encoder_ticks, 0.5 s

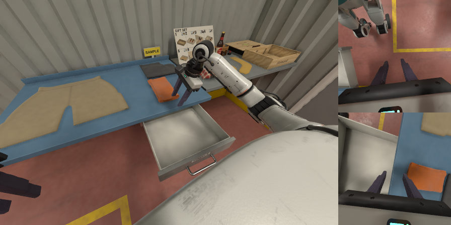R joints 44 51 -23 101 -112 101 -58, 516 -324 901, 27 19 -94, 96 -9 26, 60. L joints 97 60 -83 125 100 -99 66, 359 238 948, 0 0 -100, 1 100 0, 45. Torso joints 311. Base. Head -32 46. Camera 139 -42 1281, 59 -37 -72, -52 -85 0
2546,2626,1786,3202,768,3196,1384,60,3147,2732,1107,3471,3188,925,2793,45,311,0,0,2048,1688,2569

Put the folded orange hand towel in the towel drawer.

2861,2466,1499,2800,722,3258,1345,60,3147,2733,1107,3470,3189,926,2792,45,311,0,0,2048,1689,2569
